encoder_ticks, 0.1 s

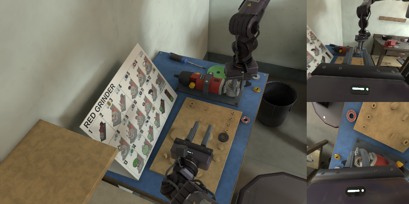R joints 92 40 -126 114 -57 -12 -139, 373 -171 85, 0 0 -100, 88 48 0, 19. L joints 50 69 -95 95 4 64 -131, 411 150 212, 0 -100 0, -100 0 0, 30. Torso joints 849. Base. Camera 268 613 898, 36 -55 -75, -90 -43 -12
3098,2499,614,3340,1397,1916,468,19,2622,2829,971,3125,2090,2777,561,30,849,0,0,2048

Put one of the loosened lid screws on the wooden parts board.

3097,2499,613,3338,1397,1917,465,16,2622,2828,971,3127,2090,2775,561,30,849,0,0,2048
